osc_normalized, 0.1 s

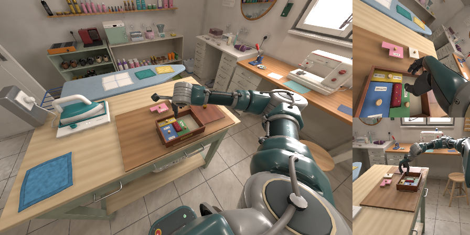R 524 -226 115, 0 3 -100, 93 -38 -1, 34, tips 14 23 124, 24 71 125, 6 71 125, -10 41 63, -22 40 57. Base. Head -26 48. Camera 124 -39 571, 60 -29 -75, -43 -90 0

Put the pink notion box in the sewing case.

[0.155, 0.046, -0.003, -0.009, 0.010, 0.018, 0.29, 0.000, 0.000, 0.000, 0.000, 0.000, 0.000, 0.000, 0.000, 0.000, 0.000, 0.000, 0.000, 0.000, 0.000, 0.000, 0.000, 0.000, 0.000, 0.000, 0.000]
